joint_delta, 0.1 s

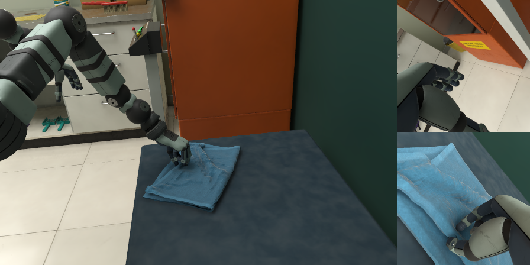R joints 119 -3 -11 103 28 -9 76, 473 -395 18, 1 -3 -100, 9 -100 3, 5, tips 13 27 104, 13 53 104, 5 36 61, -9 34 54. L joints 137 -5 69 101 67 -6 15, 465 -58 227, 0 0 -100, -100 0 0, 81, tips 13 10 103, 18 -89 104, 3 -89 105, -11 -90 102. Torso joints 516. Camera -308 -758 581, 82 31 -48, 32 -94 -7

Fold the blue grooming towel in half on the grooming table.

R499504496497498501495495t501510497i502491498m500500497r500500498
